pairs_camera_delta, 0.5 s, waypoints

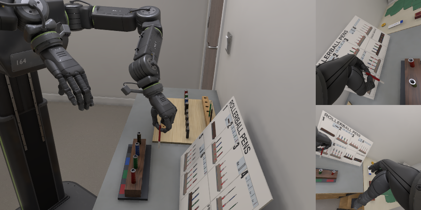R -193 -19 602, -2 89 46, 81 29 -51, 81, tips 13 -10 103, 18 89 104, 3 90 105, -11 90 102, -24 88 86. L 12 81 807, -2 88 47, -71 -35 61, 0, tips 15 -30 90, 16 -44 92, 6 -38 53, -8 -37 47, -19 -35 43. Base. Camera 616, 2 -89 -46

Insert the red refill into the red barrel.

R: position x=-1 y=+1 z=-1 rotation rx=+0.0 ry=+0.0 rz=+0.0 | L: position x=-73 y=+24 z=-76 rotation rx=-0.1 ry=-2.4 rz=-1.2 thumb thumb_x=+1 thumb_y=-7 thumb_z=-3 index index_x=+1 index_y=+6 index_z=-3 middle middle_x=+0 middle_y=+0 middle_z=+1 ring ring_x=+0 ring_y=+1 ring_z=+0 little little_x=+0 little_y=+0 little_z=-1 | base forward=+0 left=+0 turn_left=+0.0
